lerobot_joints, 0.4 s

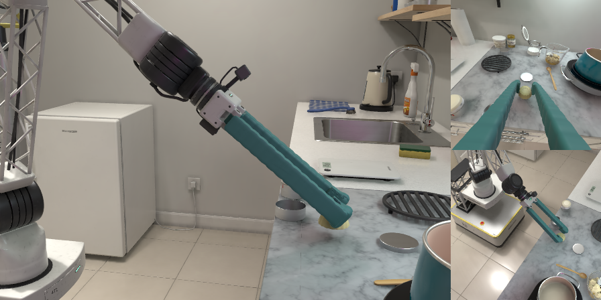R joints 26 13 110 66 22 99, 978 -290 70, 78 0 -63, 0 -100 0, 45. Torso joints 169. Camera 913 -1104 374, -17 95 -24, 98 18 1
{"j1.pos": 25.7, "j2.pos": 13.3, "j3.pos": 109.5, "j4.pos": 65.7, "j5.pos": 21.5, "j6.pos": 98.8, "grip.pos": 24, "t1.pos": 169.3}

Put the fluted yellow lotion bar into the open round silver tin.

{"j1.pos": 23.2, "j2.pos": 8.5, "j3.pos": 111.3, "j4.pos": 48.8, "j5.pos": 25.4, "j6.pos": 115.1, "grip.pos": 19, "t1.pos": 169.2}
